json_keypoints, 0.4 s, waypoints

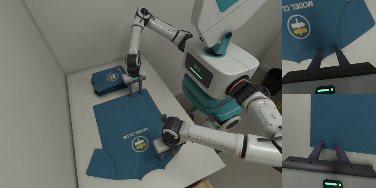R 430 -175 17, 1 0 -100, 100 -1 1, 51. L 435 251 17, 0 0 -100, -100 1 0, 51. Base. Camera 610 458 747, -21 -63 -75, -92 38 -6
{"right": {"points": [429.0, -175.4, 137.0, 394.4, -174.5, 16.7, 465.4, -175.5, 17.3]}, "left": {"points": [434.9, 251.0, 137.0, 399.7, 251.2, 16.9, 470.5, 250.3, 17.0]}, "base": [0.0, 0.0, 0.000]}

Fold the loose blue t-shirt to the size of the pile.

{"right": {"points": [429.5, -174.9, 132.3, 394.9, -174.0, 12.0, 465.9, -175.0, 12.5]}, "left": {"points": [435.2, 250.4, 130.9, 399.7, 250.6, 11.0, 470.5, 249.7, 10.9]}}
